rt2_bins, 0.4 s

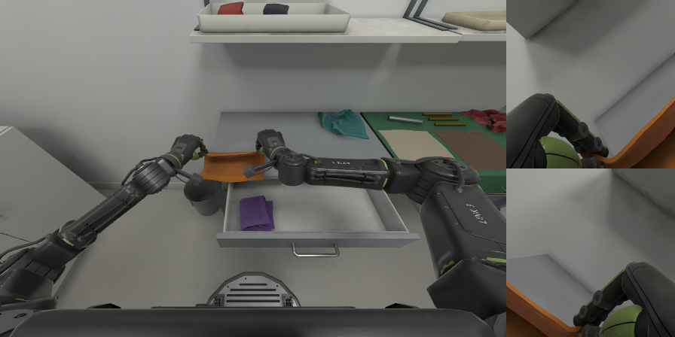R 548 -26 862, 55 16 -82, 79 22 57, 0, tips 13 40 125, 24 49 125, 6 52 126, -10 43 56, -22 42 51. L 539 181 853, 58 -16 -80, -77 22 -60, 0, tips 14 -39 125, 24 -48 125, 6 -51 126, -10 -43 56, -22 -42 51. Base. Head 0 50. Camera 99 1 1280, 64 0 -77, 0 -100 0

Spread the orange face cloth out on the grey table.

0 111 128 116 134 106 128 255 128 128 128 128 128 128 128 128 128 128 128 128 128 128 128 112 128 114 124 108 127 254 128 128 128 128 128 128 128 128 128 128 128 128 128 128 128 128 128 128 128 128
